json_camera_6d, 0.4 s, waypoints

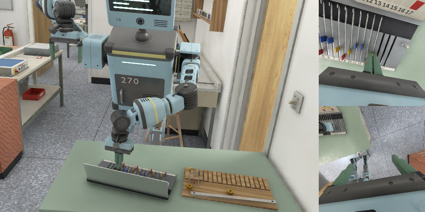R -410 -208 1334, -8 93 35, -99 -11 7, 110. L -172 251 1285, -7 93 35, -96 -16 21, 2. Base. Camera 1477, 8 -93 -35
{"right": {"position": [-0.410, -0.208, 1.334], "rotation": [-0.102, 0.341, -0.935, -0.992, -0.109, 0.068], "gripper": 0.110}, "left": {"position": [-0.172, 0.251, 1.285], "rotation": [-0.254, 0.319, -0.913, -0.964, -0.156, 0.214], "gripper": 0.002}, "base": [0.000, 0.000, 0.000]}

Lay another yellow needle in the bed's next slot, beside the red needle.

{"right": {"position": [-0.410, -0.208, 1.334], "rotation": [-0.102, 0.341, -0.935, -0.992, -0.109, 0.068], "gripper": 0.110}, "left": {"position": [-0.172, 0.250, 1.285], "rotation": [-0.255, 0.326, -0.910, -0.964, -0.160, 0.213], "gripper": 0.017}, "base": [0.000, 0.000, 0.000]}
